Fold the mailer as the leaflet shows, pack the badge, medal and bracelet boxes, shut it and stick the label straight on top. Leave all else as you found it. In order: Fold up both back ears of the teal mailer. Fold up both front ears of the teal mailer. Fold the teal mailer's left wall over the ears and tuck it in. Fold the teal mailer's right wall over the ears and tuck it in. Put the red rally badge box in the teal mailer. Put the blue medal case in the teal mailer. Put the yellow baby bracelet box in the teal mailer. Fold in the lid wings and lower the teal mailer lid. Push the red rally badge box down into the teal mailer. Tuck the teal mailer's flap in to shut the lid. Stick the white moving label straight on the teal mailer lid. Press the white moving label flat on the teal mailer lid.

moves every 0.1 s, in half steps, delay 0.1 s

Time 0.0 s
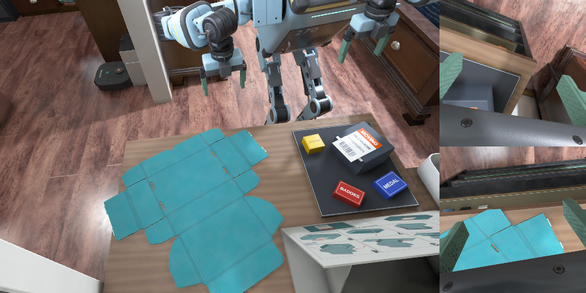C553 R497645413501600501598499522110e451617469 L601627424499600500598501522110e673585448

hold
B500499500
B501497500
B501494499
B502491499
B502488498
B503485498
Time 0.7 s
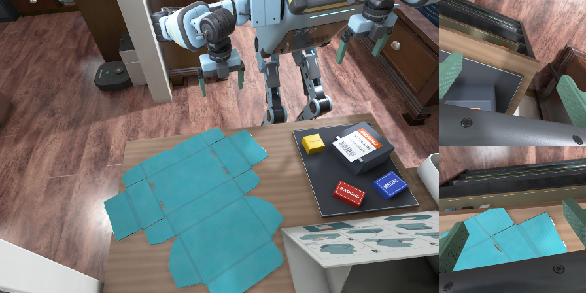C553 R494645412501600501598499522110e447617468 L598627422499600500598501522110e670585447

B503482498
B504480498
B504477497
B505475496
B505473496
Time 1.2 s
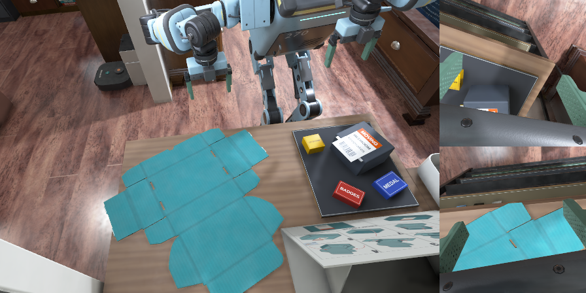C553 R483645409500600501598499521110e436617464 L587627418499600500598501521110e658585441

B506470496
B506468496
B506467496
B506465496
B507464496
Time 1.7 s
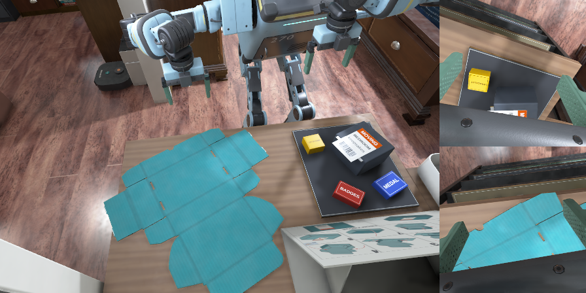C553 R465645404501600501598499520110e419617460 L569627411499600500598501519110e640585433

B507463495
B507462495
B508461495
B508460495
B508460495
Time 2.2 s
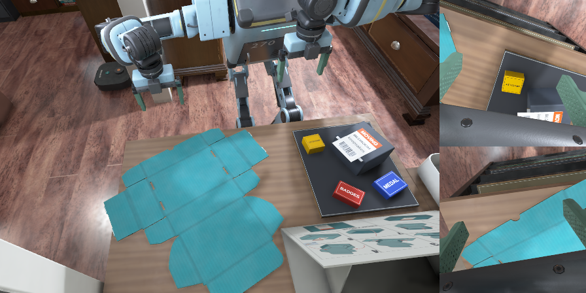C553 R446645398501600501598499518110e402617456 L550627404499600500598501518110e624585426

B507460495
B507460495
B507461495
B507462495
B507462495
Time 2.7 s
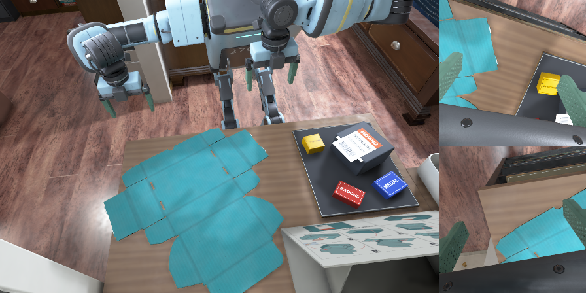C553 R423645392501600501599499516110e381617450 L527627396499600500599501516110e601585416

B507463495
B507465495
B507466496
B506468496
B506470496
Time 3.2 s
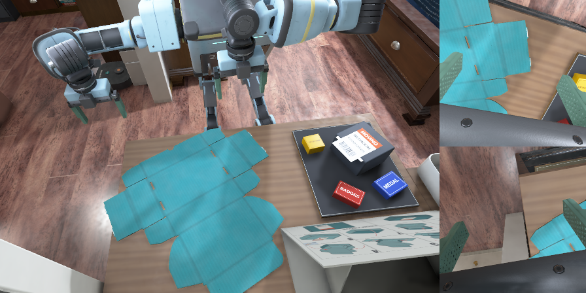C553 R403645387501600501599499514110e361617446 L507627389499600500599501514110e581585408

B505472496
B505474497
B504476497
B504479497
B504482498
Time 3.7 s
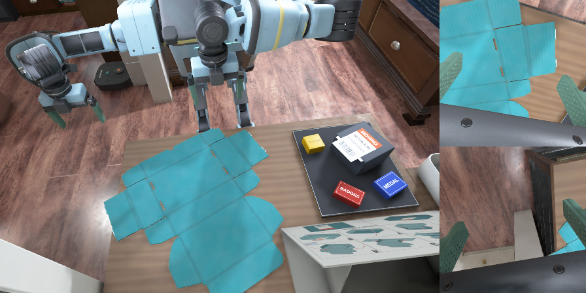C553 R386645383501600501599499513110e344617443 L490627384499600500599501513110e563585401

B503485498
B502487498
B502490499
B501493499
B501496500
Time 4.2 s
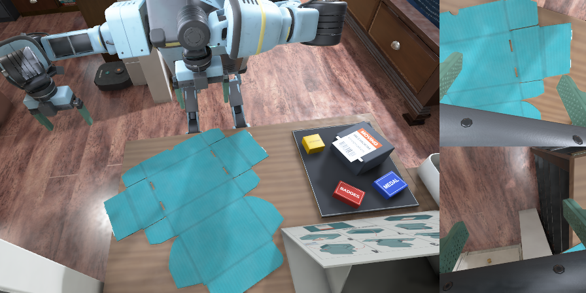C553 R378645382501600501599499512110e338617442 L482627382499600500599501512110e557585399

hold
hold
hold
hold
hold
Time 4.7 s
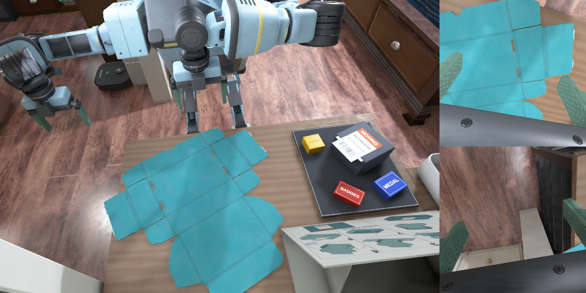C553 R378645381501600501599499512110e337617441 L482627381499600500599501512110e556585399

R522510488495500486500e502536493 L524516475500494500500
R543522479490498471500e505564490 L550532451500486503500
R552528474487498466500e507566493 L568542435500482503500
R551524472487498466500e507554499 L569544433498482504500
R548520469487498466500 L568548435498480504500
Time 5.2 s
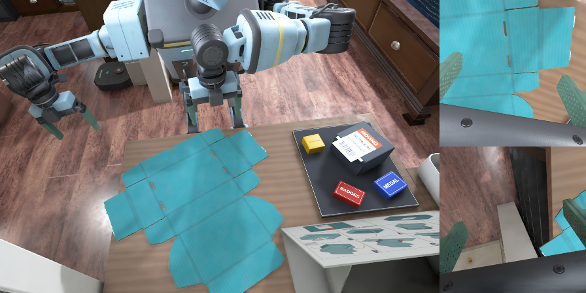C553 R387650376524597492596477514110e338629440 L494635369497600499597503524110e566591399

R548520466489498467500 L565556437497480503462
R550520459491498473500 L560568441499480501500
R553518454494494484500e508508471 L551574450500480503500
R546514455497494494500e521516446 L537566466500484503500
R536510459500494503500e531532436 L522552480499488501500
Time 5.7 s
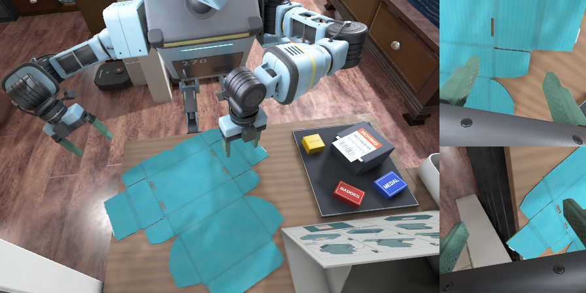C553 R400654367543590488590460520110e340635436 L508651355495600498592506540072e574600399

R533508462501492507500e535534435 L513546485499490501500
R534508460501492510500 L512546486499490501500
R545508445502492511500 L515552486499490501500
R555508427502488514500e565506402 L513554488499490501500
R563506420504486516500e565476402 L507538493
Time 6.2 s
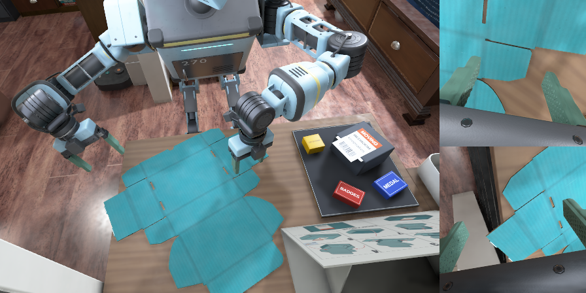C553 R412657352535593493591468527110e355643411 L512666351494600497587507549072e578609399

R561504419504486516500e563458412 L503514497
R560504417501486516500e567452419
R561508416501486516500e575450422
R561510416502486514500
R560512417502486514462
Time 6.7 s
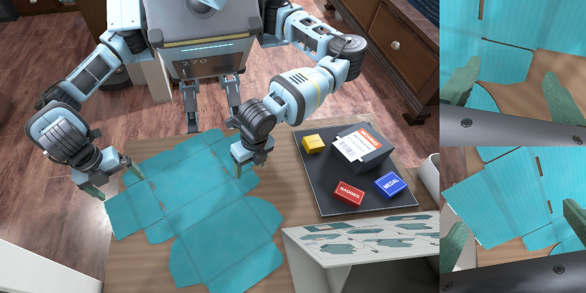C553 R429658330521598500590481539110e376632389 L513668351494600496586507550072e578610399

R558522419502486517500
R555532424502486517500
R545538437501488513500
R533536453501490510500
R517524474
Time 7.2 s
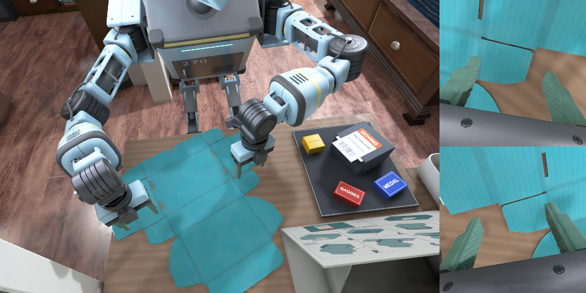C553 R442666312507600504586492550072e404626377 L513667350494600496586507550072e578610399

hold
hold
R500502500
R501504499 L500504500
R510516499 L497520494500498500500
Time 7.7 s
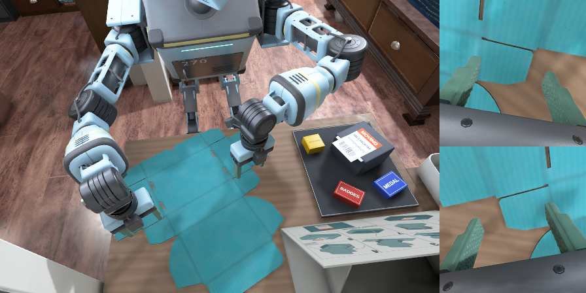C553 R443667310507600504586492550072e406626377 L513668351493600496586508550072e578610399

R516530499500498500500 L493540490
R518536499 L493546493500498500500
R516532499 L496540496
R510530502 L500524500
R504532502 L500510500
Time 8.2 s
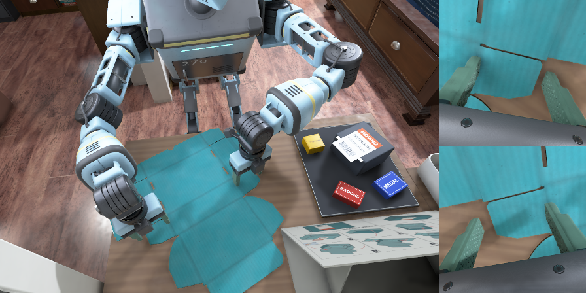C553 R447674310507600504586492551072e409629377 L512676349494600496586507551072e576614398

R501526499
hold
hold
R510506505 L492506494
R517502509 L485502492e487496495
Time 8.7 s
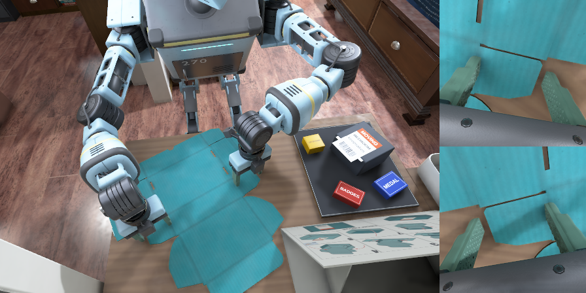C553 R447677311506600503586493550072e409631377 L512676349494600496586507551072e576614397

R517502509 L483502491e487494495
R511500506 L489500494
R507494505 L493494495
R508486503502498496500 L493486495497500506500
R510476505505498490500 L492474494495500510500
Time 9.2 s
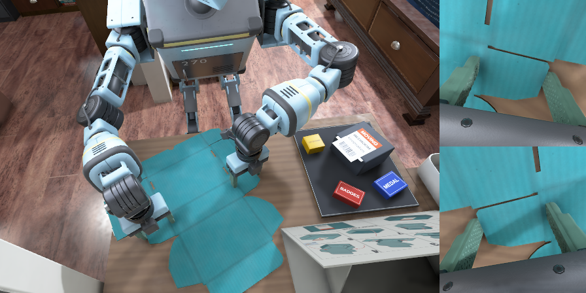C553 R449677312506600503586493550074e409631377 L510676348495600497586506551074e573613397

R514466506508498485500 L488466492490500515500
R518458508514498476500 L483458491485500525500
R525454512520498468500 L478452488480500532500
R532452517521498464500 L471448483479500536500
R539454521523498463507 L463450480477500537507
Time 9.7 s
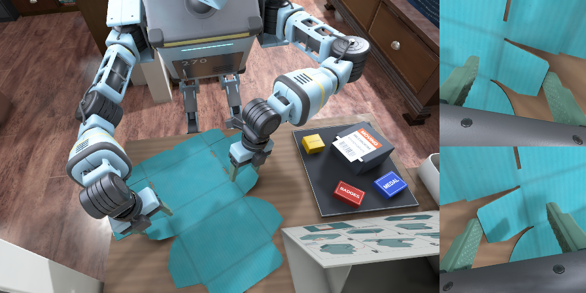C553 R452664313525596515582471549074e411625376 L507664346475596485582529549074e582612401

R544464524524498461500 L456460476479500539500
R549476526524500461500 L453474473479502539500
R550492527523500463500 L450490473479502539500
R549508526521500464500 L452508471479500536500
R539532521518500470500 L458534476485500528500
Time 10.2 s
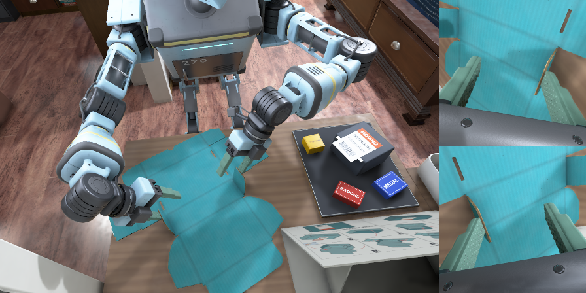C553 R463655320553579531568439541069e414625376 L497653340447578468568562540069e587617403

R531556515513500482487e495542507 L467558482494500517487
R525554512500500500500 L474554483500500500500
R521552514487500518469 L479554489508500482469e451498474
R521556514482500528500 L479554489515500472500
R518552511483500529500 L478550488517500471500
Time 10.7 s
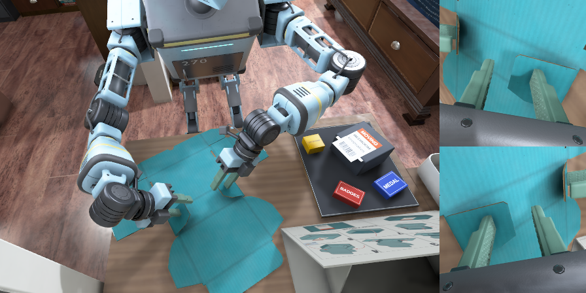C553 R469668324551581530569441541040e412634377 L490667336449580470569559541040e581623400

R502534509489504518500 L481534491511504482500
R488518508497510506500 L479518495505510493500
R476516509503516500500 L471516492500516500500
R471516510504522499500 L469516487500522503500
R484516509504524499500 L485516487498526504500
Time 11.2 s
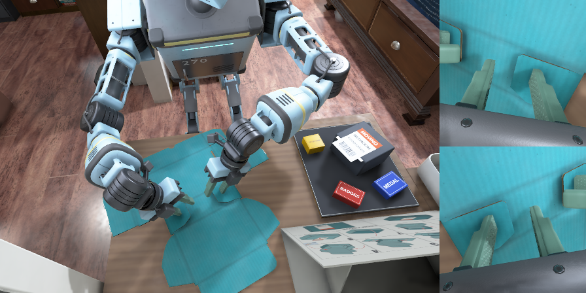C553 R466672326544588518580453537040e403640380 L485671334457588481580547537041e567622394

R505514509504526499500 L505514485498526504500
R522514509507526499500 L522514482498526504500
R531514510506526497500 L530514480498526504500
R536514510506524497500 L536514480499524501500
R536514510506520497500 L535516484499520501500
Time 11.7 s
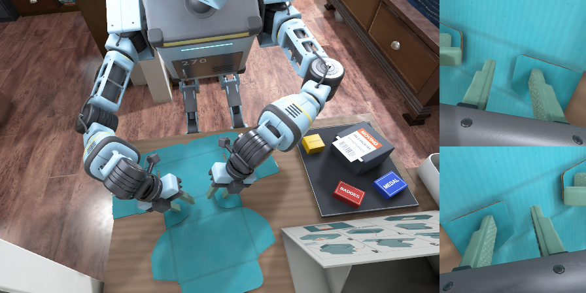C553 R469672327547588507586453517040e399644382 L490671331453588492586548517039e566624394

R532514508504516496500 L527516488499516501500
R527510508504510499500 L520510489499512499500
R521482505502506514500 L509484492501506486500
R514452503500502527500 L502452493501500472500
R492426500499500531500 L513424499501500466500
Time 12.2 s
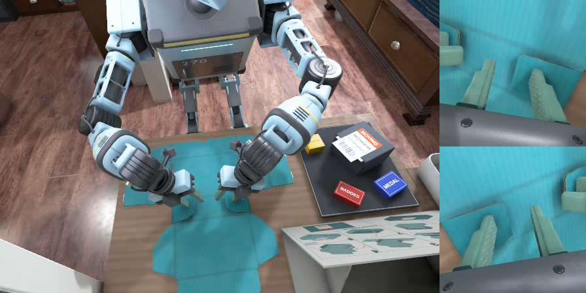C553 R475670328540592504591460509040e401644382 L494669330459591497591541509040e564623394

R465424503499500531532e511428482 L534422510501500466531
R451436518498500527500e476434492 L546440529501500472500
R447454540498500521500e448446502 L545458551502500479500
R448476565498500513500e423458514 L540478572502500487500
R450492582500500506500e411472525 L533490589502500493500
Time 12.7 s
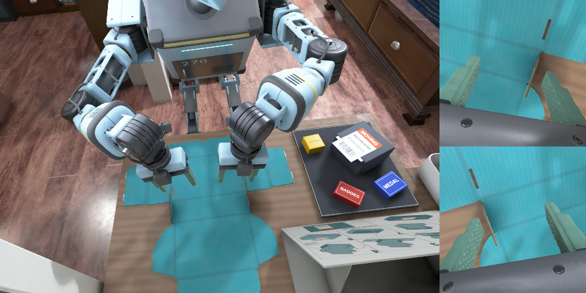C553 R463654336516599501598484510072e395625379 L504653340484599498598516510071e567606395

R451502589501500504500e418492529 L532498596502500496500e578486531
R450502590501500504500 L530500597503500497500e571486532
R451502589501500504500e431496534 L532502596503500497500
R451506589e429488538 L532508596502500496500
R454524583503500503500e436500540 L529524593502500496500
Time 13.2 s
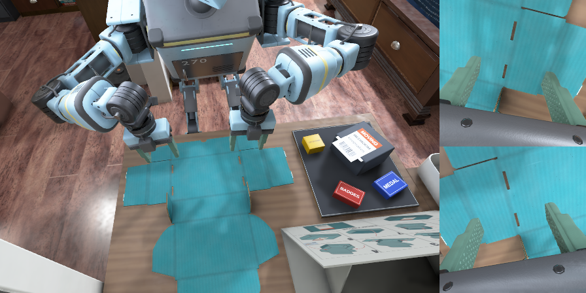C553 R451654358512599500599488510072e378623386 L512653363488599498599512510071e583604402

R459542576501500504500e445512540 L525540583502500496500
R468564562501498504500 L520564566
R477574543501498504500 L515576549503500497500
R489570524 L507570529
R497560511500500503500 L500558511500500497500
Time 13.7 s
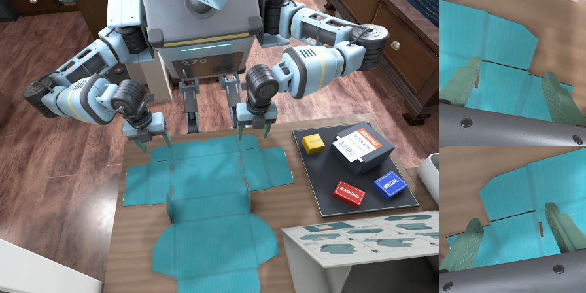C553 R442670374509600501599491510072e364629397 L517669381491600499599509510071e594611409

R500548503 L497548503e495516494
R501538499 L497538500
R501520499 L499520499
R503508500
hold
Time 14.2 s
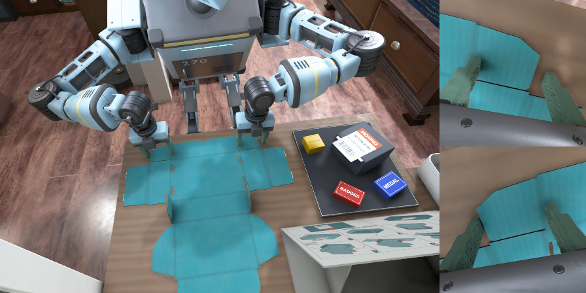C553 R442677375507600500599493510072e364632397 L517676382493600499599507510071e593614408

hold
R504506499 L484504501
R509502498 L473502500
R510502496 L473502500
R509500498 L484500501
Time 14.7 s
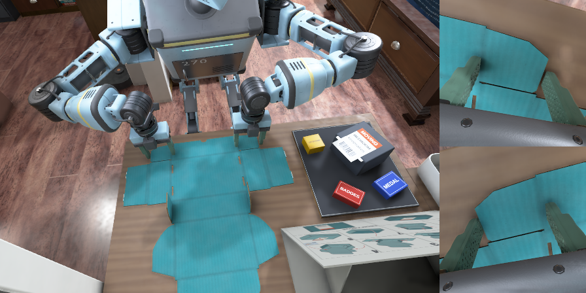C553 R442677375506600501599494510073e365632396 L514676382494600499599506510073e590614405

R509494498 L490494501
R508486500500498494500 L492486500501498504500
R510476502500498489500 L490474498500498511500
R513466502502498482500 L487466498498500518500
R518458502501498472500 L480460499496502528500
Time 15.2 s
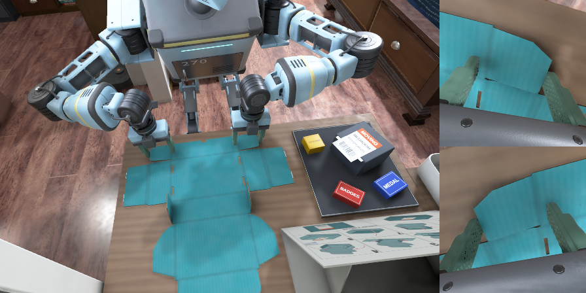C553 R443673375511599502599489511075e364631397 L513672382489599499599511511074e592613407

R524454502503500462500e471490527 L473454498496500537500
R534452504504500458500e472492526 L466450496496500542507
R542452504504498458506 L458452496495502545500
R551460505505498455500 L449462495497502547500
R556472505506500454500 L444472495497502547500e516528515
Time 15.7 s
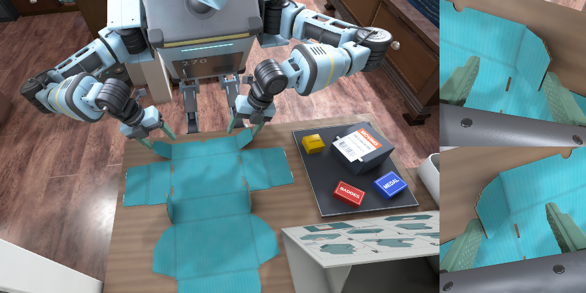C553 R450659375542591504590458510072e358629403 L506658381458591495590542510073e600615413

R556488505506500454510 L442490494495500545500
R556506505506500456500 L444506495496500542500
R548532505504500466500 L453532497499502534500
R540562502504498480478 L462558497502502520487
R533558500499500499500 L469554493500500500500
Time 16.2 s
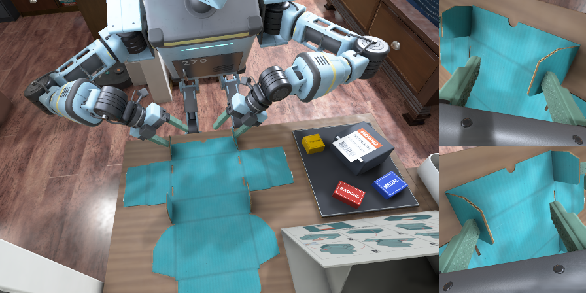C553 R462661377567574508574433508079e357636405 L494660379433574493574567508072e601625414

R525554504496500520461 L475552499501500480468
R525556504496500531500 L477556499503500468500e442486452
R524548500494502535500 L480550496504500463500e434472449
R513506499494502535500 L489510497504500463500e441458457
R501470499497500532500 L492476497503500470500e449452468
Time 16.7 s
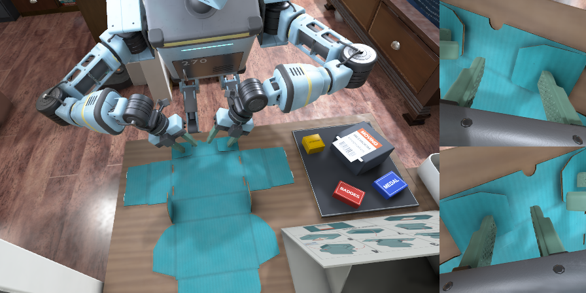C553 R467671378544590505589456510040e369637394 L489670379458590495590543510047e587619403

R492452497497500532500 L503456497502500473500
R482446498497500532500 L518448499503500470500
R472454496497500532500 L531452501503500468500
R462460491497500532500e521446481 L538458500504500466500
R458462490496500534500 L543462499504500466500
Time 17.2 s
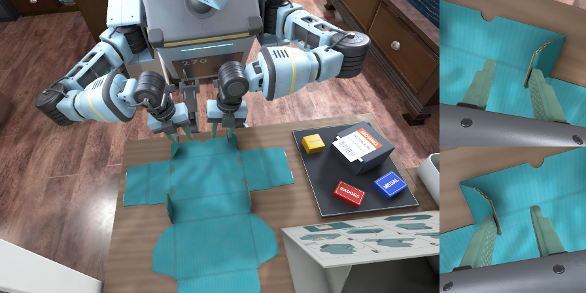C553 R461659376515599502598485511040e379624386 L495658379485599498598515511040e577605399

R459466491496492531530e513444491 L548464499504500469460
R475480496496456520500e506446497 L563474491502500482500
R490492498498418507500e499470501 L579488482
R500500500499400501500e500498500 L592500475
R503502500500396500500 L597506470
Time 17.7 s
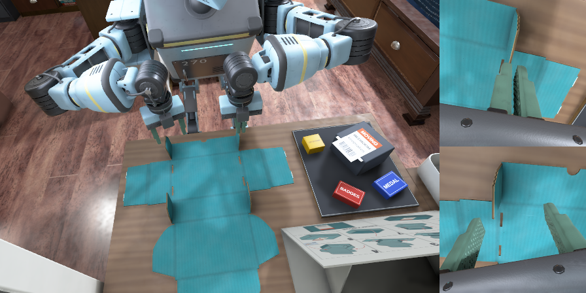C553 R456655375500600500582500558070e380615385 L513653376500600500599500511000e585600404

R500502500501394501500 L598518464e561514536
R500500500499394501500 L594526460
R500500500499394501500 L591532457
R503502494500402500500e501502499 L588536457
R520508468500438500500 L579548462
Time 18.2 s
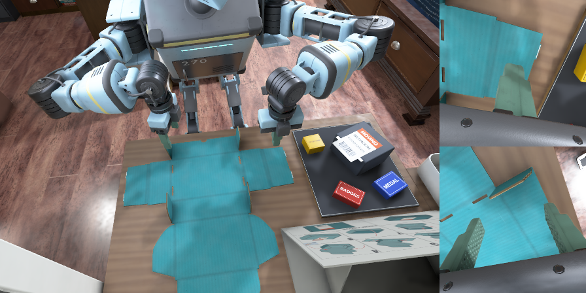C553 R456655375500600500507500600070e381617384 L536659366499600500599501511000e597605412

R536516442 L565558470
R548524425 L540562482
R550532418500500500500 L517558492
R541552432 L504548499
R530572453 L500540500e497510497
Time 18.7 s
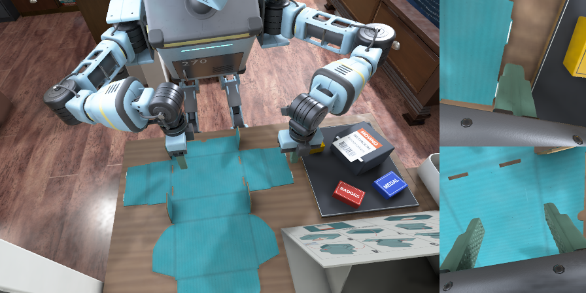C553 R467661358500600501488499599070e392619380 L548674361500600500599500511000e602613415

R518572472 L497522500
R509562483
R503550492
R500536497
R500526500
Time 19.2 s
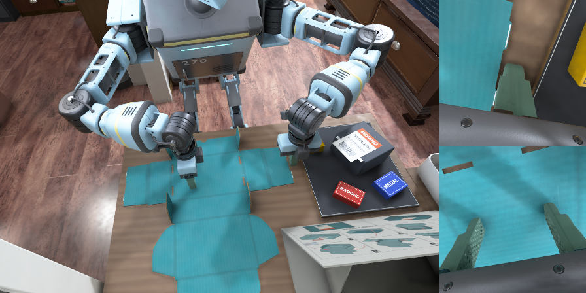C553 R470677353500600500489500599070e397628379 L548677360500600499599500511000e602614415

R500524500
R500526500
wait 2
L494504500
L490502498
L485500498
L483500497
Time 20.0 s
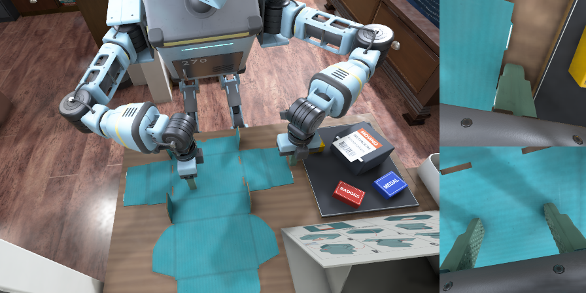C553 R470677353500600500489500599070e397628379 L547677361500600499599500511000e602614415

L489496497
L490490495
L489480497
L487474495
L482466495499502514500
